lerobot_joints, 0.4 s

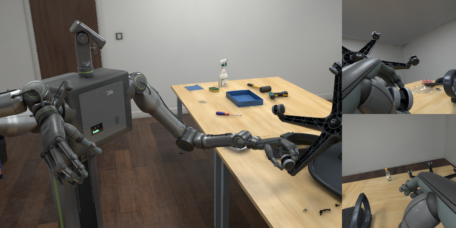R joints 24 103 135 64 -77 132, 551 -462 544, 62 35 -70, 49 -87 -1, 114, tips 18 -13 147, 25 124 148, 5 125 149, -15 125 145, -33 123 122. L joints 20 31 88 31 -19 29, 812 406 230, 75 -35 -55, -65 -32 -69, 51, tips 18 -19 148, 28 -85 149, 7 -89 149, -12 -51 66, -26 -50 60. Torso joints 754. Camera 1220 -1024 963, -55 77 -33, 82 57 -4
{"right_j1.pos": 24.4, "right_j2.pos": 102.6, "right_j3.pos": 135.3, "right_j4.pos": 63.7, "right_j5.pos": -76.7, "right_j6.pos": 132.0, "right_grip.pos": 100, "right_thumb_x.pos": 17.8, "right_thumb_y.pos": -12.7, "right_thumb_z.pos": 147.0, "right_index_x.pos": 25.1, "right_index_y.pos": 124.1, "right_index_z.pos": 148.4, "right_middle_x.pos": 4.7, "right_middle_y.pos": 124.7, "right_middle_z.pos": 149.1, "right_ring_x.pos": -14.9, "right_ring_y.pos": 125.1, "right_ring_z.pos": 144.7, "right_little_x.pos": -33.4, "right_little_y.pos": 123.0, "right_little_z.pos": 122.4, "left_j1.pos": 20.3, "left_j2.pos": 30.8, "left_j3.pos": 88.1, "left_j4.pos": 31.0, "left_j5.pos": -19.3, "left_j6.pos": 28.9, "left_grip.pos": 44, "left_thumb_x.pos": 17.6, "left_thumb_y.pos": -18.8, "left_thumb_z.pos": 147.9, "left_index_x.pos": 28.3, "left_index_y.pos": -85.0, "left_index_z.pos": 148.9, "left_middle_x.pos": 6.6, "left_middle_y.pos": -89.5, "left_middle_z.pos": 149.1, "left_ring_x.pos": -12.1, "left_ring_y.pos": -51.1, "left_ring_z.pos": 66.4, "left_little_x.pos": -26.3, "left_little_y.pos": -50.0, "left_little_z.pos": 60.3, "t1.pos": 754.3}

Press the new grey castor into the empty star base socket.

{"right_j1.pos": 24.2, "right_j2.pos": 102.8, "right_j3.pos": 135.3, "right_j4.pos": 63.7, "right_j5.pos": -76.5, "right_j6.pos": 132.1, "right_grip.pos": 100, "right_thumb_x.pos": 17.7, "right_thumb_y.pos": -12.6, "right_thumb_z.pos": 147.0, "right_index_x.pos": 25.1, "right_index_y.pos": 124.1, "right_index_z.pos": 148.4, "right_middle_x.pos": 4.7, "right_middle_y.pos": 124.6, "right_middle_z.pos": 149.1, "right_ring_x.pos": -14.9, "right_ring_y.pos": 125.1, "right_ring_z.pos": 144.7, "right_little_x.pos": -33.4, "right_little_y.pos": 122.9, "right_little_z.pos": 122.4, "left_j1.pos": 20.7, "left_j2.pos": 31.0, "left_j3.pos": 85.7, "left_j4.pos": 34.8, "left_j5.pos": -17.5, "left_j6.pos": 25.0, "left_grip.pos": 32, "left_thumb_x.pos": 19.2, "left_thumb_y.pos": -37.8, "left_thumb_z.pos": 144.9, "left_index_x.pos": 27.2, "left_index_y.pos": -76.1, "left_index_z.pos": 147.1, "left_middle_x.pos": 7.4, "left_middle_y.pos": -79.3, "left_middle_z.pos": 146.1, "left_ring_x.pos": -12.4, "left_ring_y.pos": -50.6, "left_ring_z.pos": 66.5, "left_little_x.pos": -25.6, "left_little_y.pos": -49.5, "left_little_z.pos": 60.7, "t1.pos": 754.4}
